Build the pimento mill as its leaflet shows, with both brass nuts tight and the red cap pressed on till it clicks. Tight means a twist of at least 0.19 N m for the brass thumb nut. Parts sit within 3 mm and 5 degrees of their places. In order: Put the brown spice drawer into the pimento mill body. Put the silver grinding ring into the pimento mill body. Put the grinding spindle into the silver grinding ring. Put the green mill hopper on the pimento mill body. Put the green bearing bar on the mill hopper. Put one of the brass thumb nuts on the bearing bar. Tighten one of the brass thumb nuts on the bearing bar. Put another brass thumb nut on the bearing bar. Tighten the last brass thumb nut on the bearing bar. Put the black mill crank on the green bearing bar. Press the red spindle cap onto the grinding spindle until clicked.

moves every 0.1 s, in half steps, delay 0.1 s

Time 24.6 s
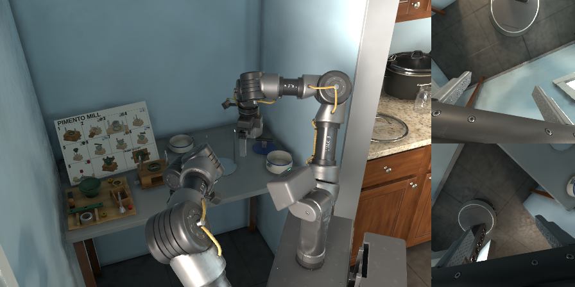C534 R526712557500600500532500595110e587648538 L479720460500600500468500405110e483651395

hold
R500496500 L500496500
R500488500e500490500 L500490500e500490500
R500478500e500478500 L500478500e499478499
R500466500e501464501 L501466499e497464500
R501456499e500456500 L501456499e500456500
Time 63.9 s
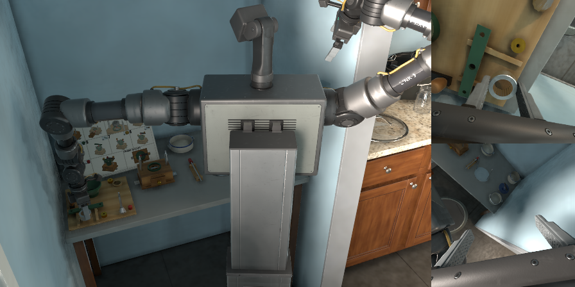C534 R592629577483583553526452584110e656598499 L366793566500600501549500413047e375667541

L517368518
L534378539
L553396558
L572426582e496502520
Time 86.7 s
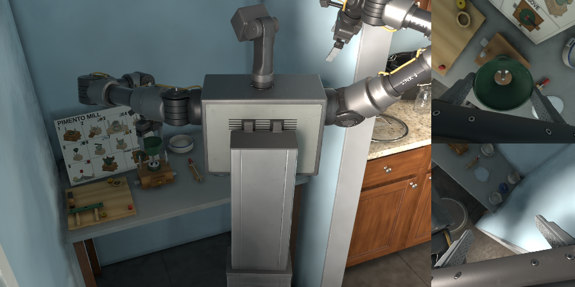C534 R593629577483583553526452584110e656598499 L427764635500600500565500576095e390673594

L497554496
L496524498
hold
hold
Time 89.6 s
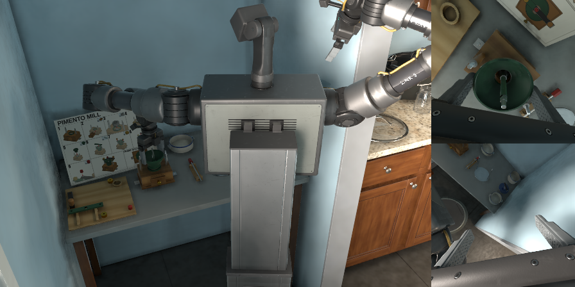C534 R593629576483583553526452584110e656598499 L427777635500600500565500576095e391679595

L502504501500500500515
hold
hold
hold
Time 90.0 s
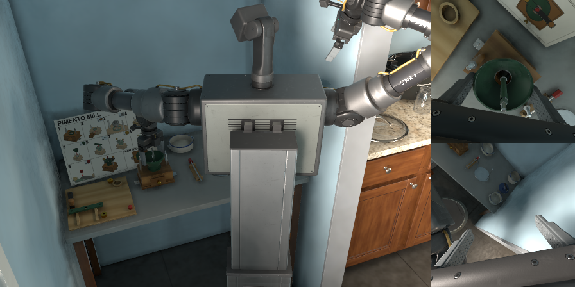C534 R593629576483583553526452584110e656598499 L427778635500600500565500576106e391680595

L500500500
hold
hold
hold
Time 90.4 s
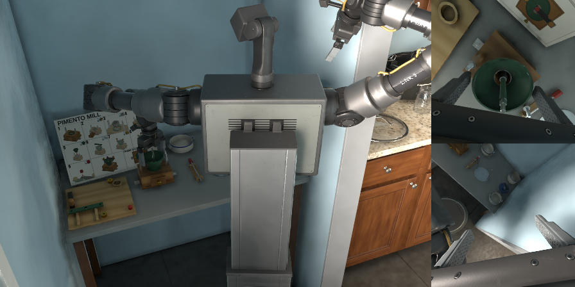C534 R593629576483583553526452584110e656598499 L427778635500600500565500576110e391680595

hold
L500484500
L496464498
L489430492500496500500
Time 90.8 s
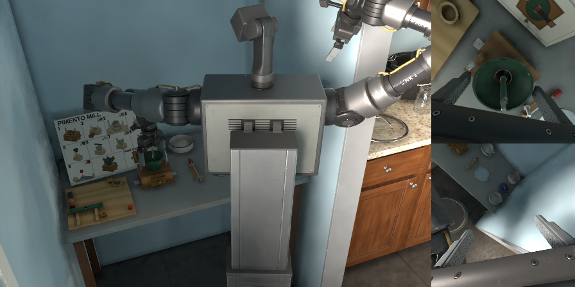C534 R593629576483583553526452584110e656598499 L427777635500600500565500576110e391679595

L478406481500490500500
L458398464500480500500e463442446
L436408445499470502500e457444424
L415432429497462501500e454462400
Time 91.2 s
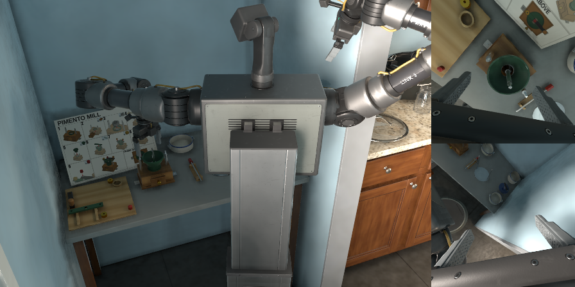C534 R593629576483583553527452584110e656598499 L423761632500600501560499580110e386671588

L403460418498456499460e455480382
L396482414498452499460
L397494413500452500460
L396498414500452500460
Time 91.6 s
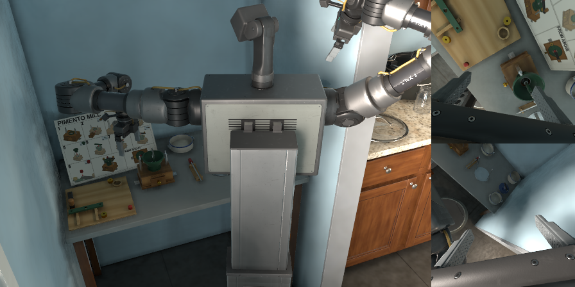C534 R593629576482583553526452584110e657598499 L405751617500600500535500594103e378666566

L397500413500452500460
L397504413500452500469
Re498500499 L397510413499452502500e501482410
L402526417497454501500e502478428
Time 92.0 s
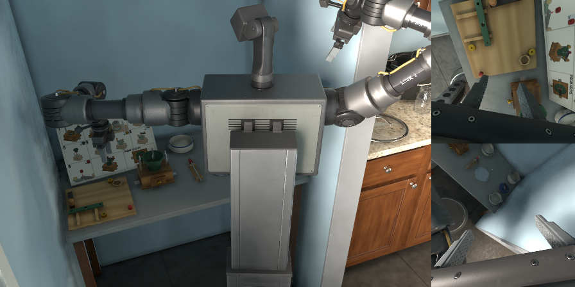C534 R593629576482583553526452584110e657598499 L384751600501600501502499600046e375665543

L405546424499458502500
L423576440500466500500
L442602452500474500500
L465620472500484500500
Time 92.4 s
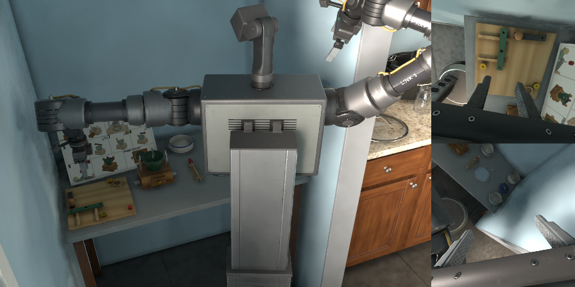C534 R593629576482583553526452584110e656598499 L366760585501600500474500596044e376662532

L483624486501492503500
L495614497
L500596500
L504566502
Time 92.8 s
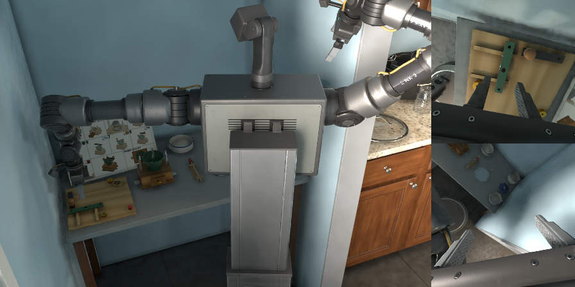C534 R592629576483583553526452584110e656598499 L361784580500600500466501594044e375666543

L504542500
L503518499
hold
L500500500
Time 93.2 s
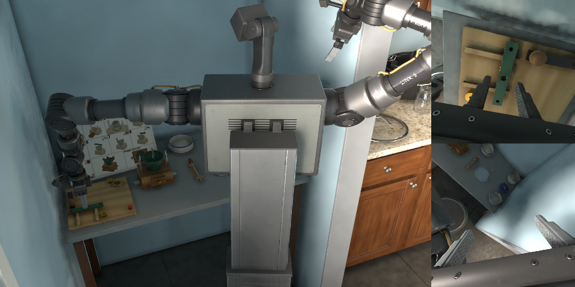C534 R593629576483583553526452584110e656598499 L361794580500600500466500594044e376670551

hold
hold
L499518502
L499534502
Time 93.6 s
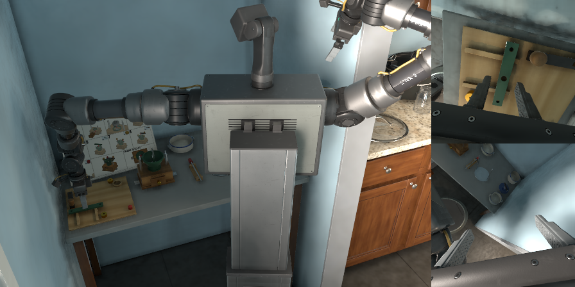C534 R593629576483583553526452584110e656598499 L361795580500600500466500594044e376670552

L501542503
L499534502
L501522503
L500508500
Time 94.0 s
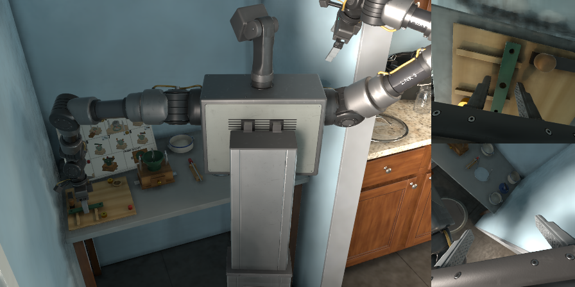C534 R592629576483583553526452584110e656598499 L361801581500600500466500594044e377674558

hold
L501498498500500500460
L501498498500500500460
L500500500500500500460
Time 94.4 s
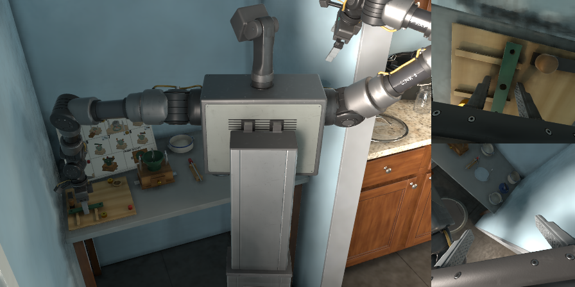C534 R593629576483583553526452584110e656598499 L361802581500600500466500594043e377675559

L500500500500500500463
hold
hold
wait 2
L500482500
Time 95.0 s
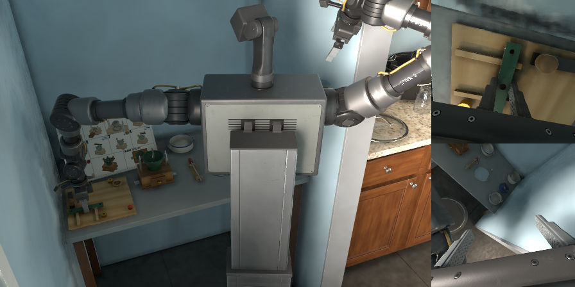C534 R593629576483583553526452584110e656598499 L361802581500600500466500594022e377675558

L500460500
L500422500
L504392502
Re498500499 L511372508e497446414
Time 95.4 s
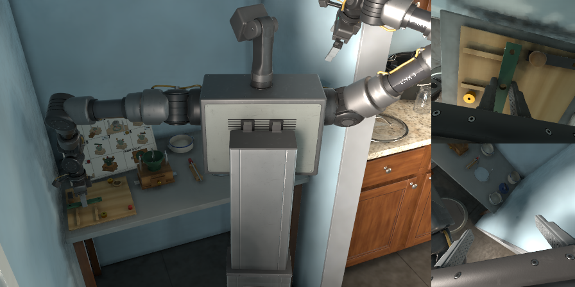C534 R592629577483583553526452584110e656598499 L361791581500600500466500594022e376670552

L524368518
L546380536
L567400557
L589432575
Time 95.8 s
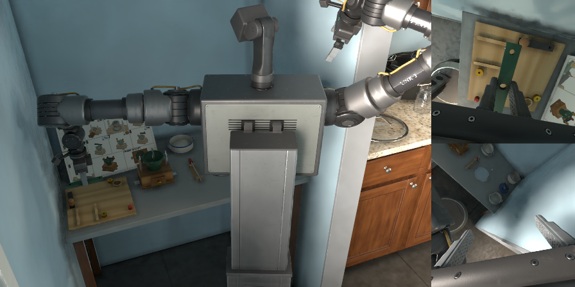C534 R593629576483583553527452584110e656598499 L367767585500600500466499594022e375661537

L599460586
L610482591
L610492591
L610498591
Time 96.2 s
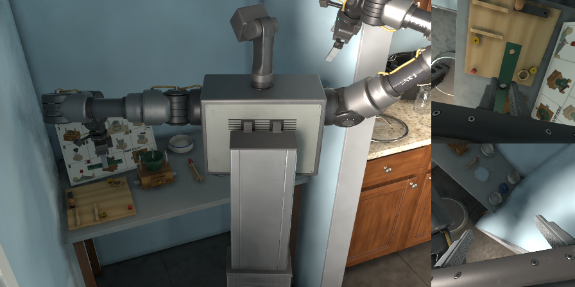C534 R592629576483583553526452584110e656598499 L387759602500600500466500594022e375663546

L610500591
L613500590
L611500590e536524622
L606502585e545514622
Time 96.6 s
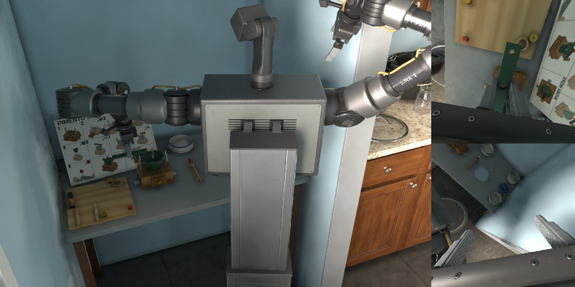C534 R592629576483583553526452584110e656598499 L408760620500600500466500594022e378670568

L595506576e547500610
L573512558e541498584
L547518539e532498558
L522524519e517510527
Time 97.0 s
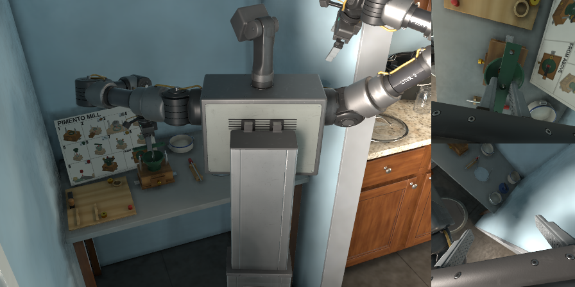C534 R593629577483583553527452584110e656598499 L425762634500600500466500594022e387672590

L506524506e508510511
hold
L500504500
hold
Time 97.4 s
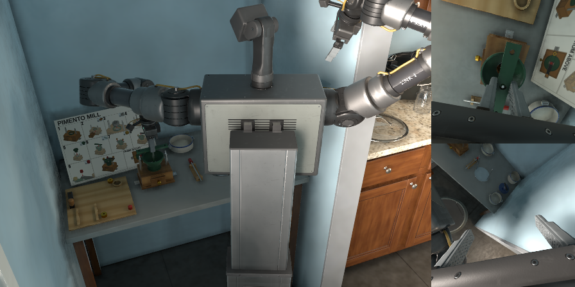C534 R592629576483583553526452584110e656598499 L427765635500600500466500594022e390673594

hold
hold
hold
L498500499
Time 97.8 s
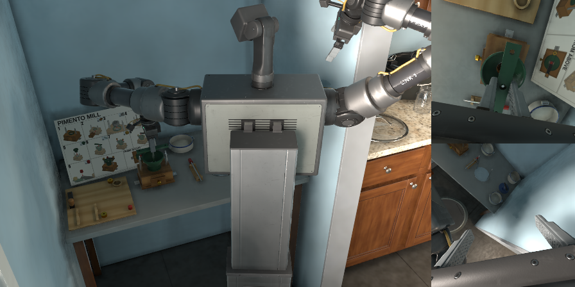C534 R593629576483583553527452584110e656598499 L427765635500600500466500594022e390673594

L498502499
hold
L501504498
L501504498
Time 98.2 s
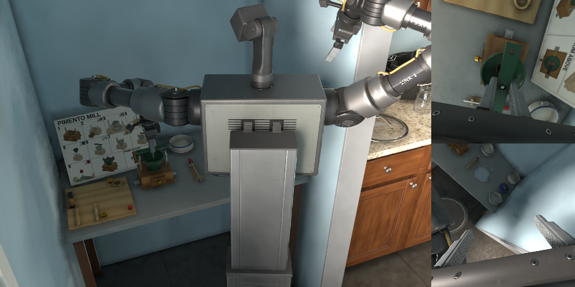C534 R592629576483583553526452584110e656598499 L427766635500600500466500594022e390673594

L500506500
L500506500
L500506500
L500504500
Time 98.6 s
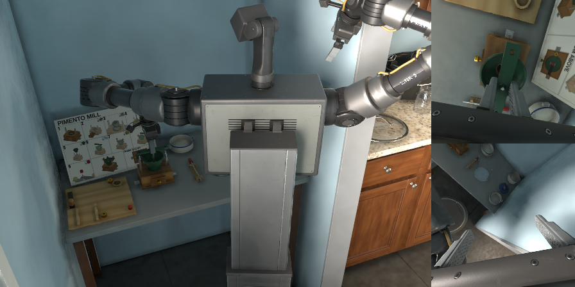C534 R593629576483583553526452584110e656598499 L427768635500600500466500594022e390674594

L502504501
hold
L501504498
hold
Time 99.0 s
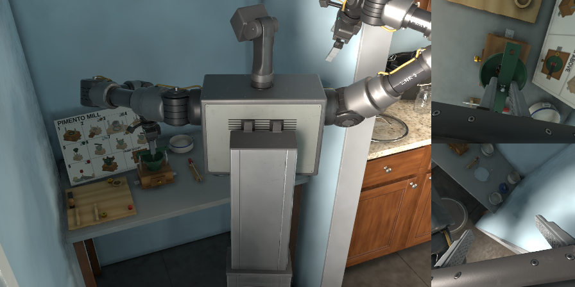C534 R593629576483583553526452584110e656598499 L427768635500600500466500594022e390674595

L498502499
hold
L500500500
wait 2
L500500500
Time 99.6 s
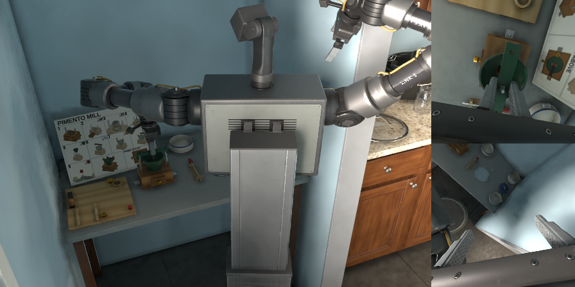C534 R593629576483583553526452584110e656598499 L427769635500600500466500594022e390675594

L500502500
L498506499
L498506499
L501504498
hold
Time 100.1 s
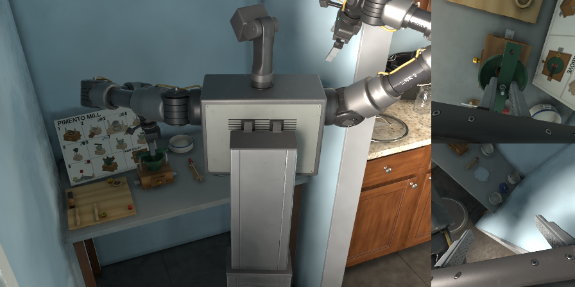C534 R593629576483583553526452584110e656598499 L426770635500600500466500594022e390675594

hold
L503500499
L502500501
hold
L499500502
hold
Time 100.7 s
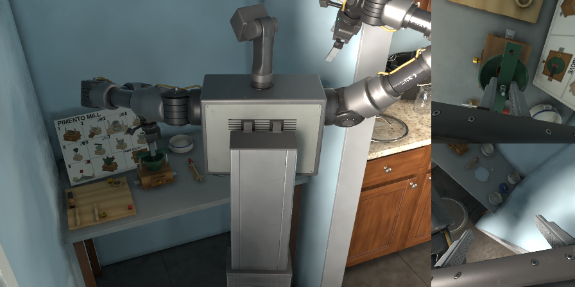C534 R592629576483583553526452584110e656598499 L427770635500600500466500594022e390675595

L500502500
L501502498
L501502498
hold
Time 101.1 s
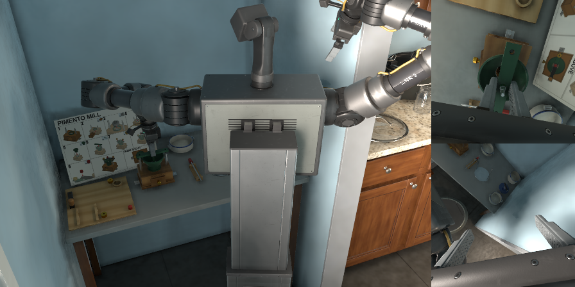C534 R593629576483583553526452584110e656598499 L427771635500600500466500594022e390676595

hold
hold
L500506500
L500514500
L500518500
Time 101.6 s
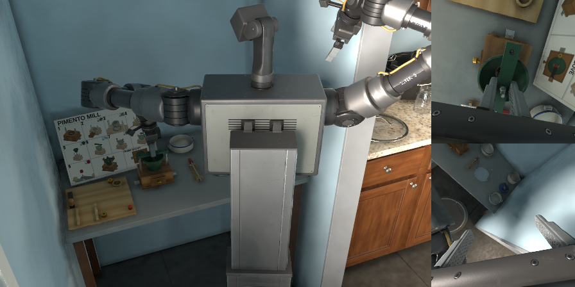C534 R593629576483583553526452584110e656598499 L427772635500600500466500594022e390676595

L500514500
L498508499
hold
L496500498
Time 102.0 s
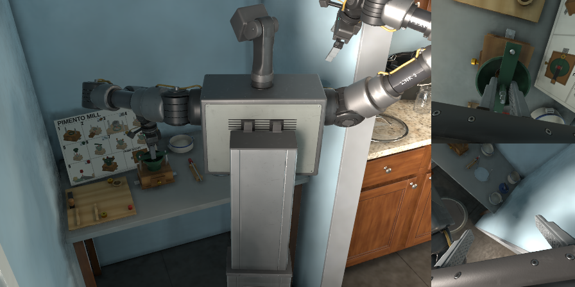C534 R593629576483583553527452584110e656598499 L426775635500600500466500594022e391677595

L496502498500500500516
hold
hold
hold
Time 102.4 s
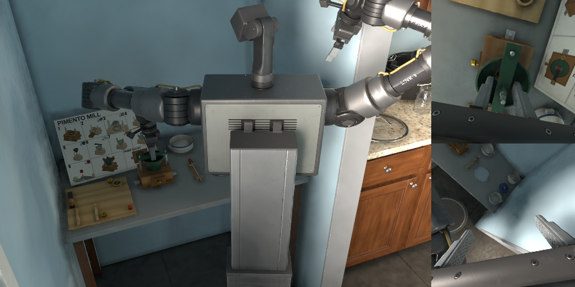C534 R593629576483583553526452584110e656598499 L426775635500600500466500594038e391677595

hold
hold
L500482500
L497460496
L490428485
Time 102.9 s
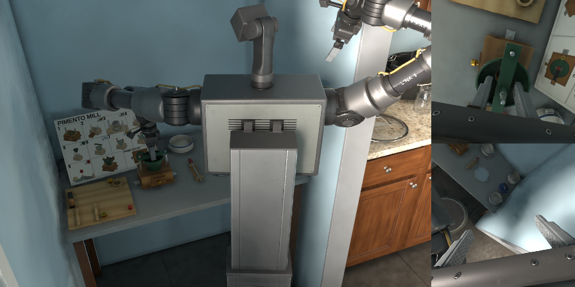C534 R593629576483583553526452584110e656598499 L426773635500600500467500594038e390676594

L479406468
L457404440e457444429
L441422416e451452401
L428450397
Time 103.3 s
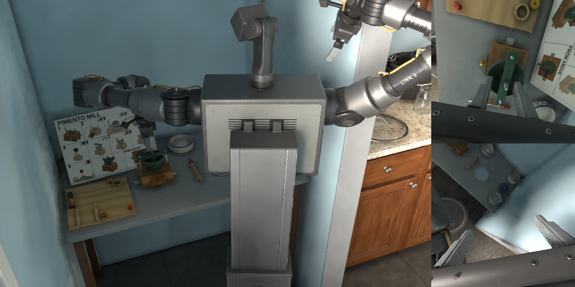C534 R593629577483583553526452584110e656598499 L422758629500600500467499594038e385669586

L422474387498500499506
L417492385
L419498385
L420504386
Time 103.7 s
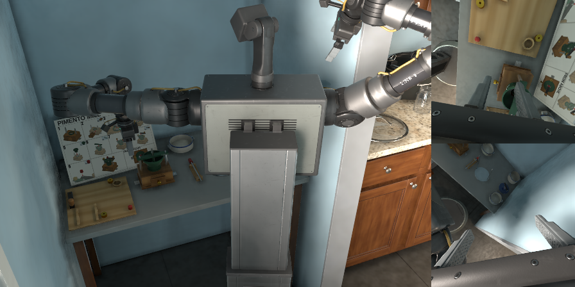C534 R592629576483583553526452584110e656598499 L405751605500600500466500594044e375666552

Re502500501 L423510386e502478362
L424526388e509462378
L425546398e512460402
L439578419500502500500e509480446
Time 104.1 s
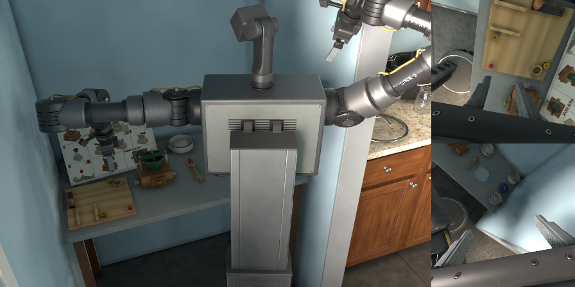C534 R593629576482583553527452584110e656598499 L391753586500600500466500594044e376662532

L455606439e502504488
L473624465e493522530
L486632483
L495618497
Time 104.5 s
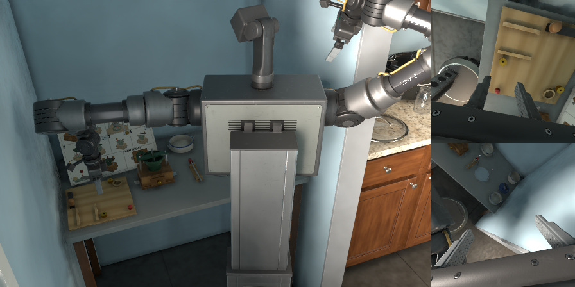C534 R593629576483583553527452584110e656598499 L382776572501600500467501595044e376663532

L500598500e492528591
L502568501e497520573
L504544497
L503520499
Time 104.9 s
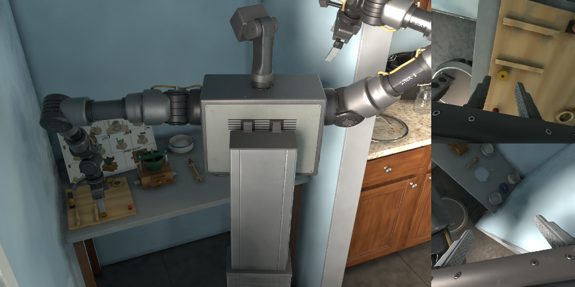C534 R592629577483583553526452584110e657598499 L381793572501600500467501595044e375668546

hold
hold
hold
hold
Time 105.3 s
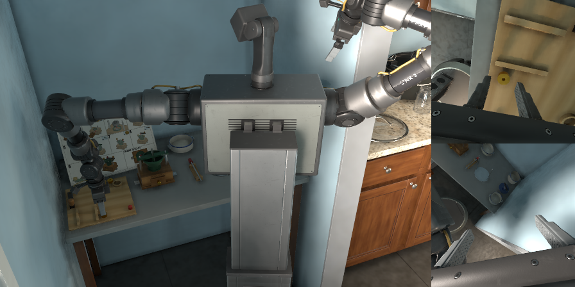C534 R593629576483583553526452584110e656598499 L381795572500600500467500594044e375668547

hold
L499518502
L499534502
L502540501
L500532500
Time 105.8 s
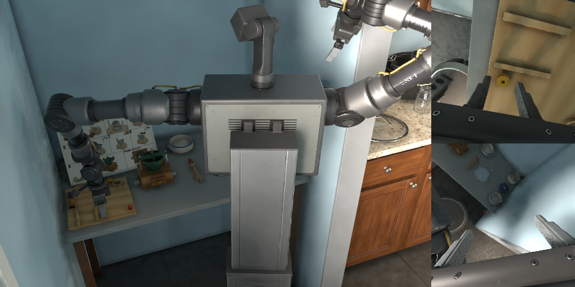C534 R593629576483583553526452584110e656598499 L381800572501600500467500594044e376671552

L500520500
hold
hold
L502498501499500502460
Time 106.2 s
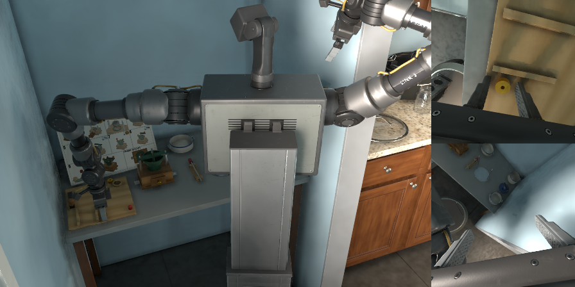C534 R593629576483583553526452584110e656598499 L381803572501600500467500594044e376673554

L502500501500500500460
L502500501500500500460
L500500500500500500460
hold
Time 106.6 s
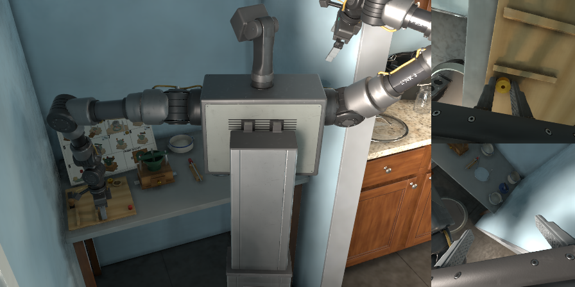C534 R593629576483583553526452584110e656598499 L382803572500600500467500594025e376673554

hold
hold
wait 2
L500484500
L500460500
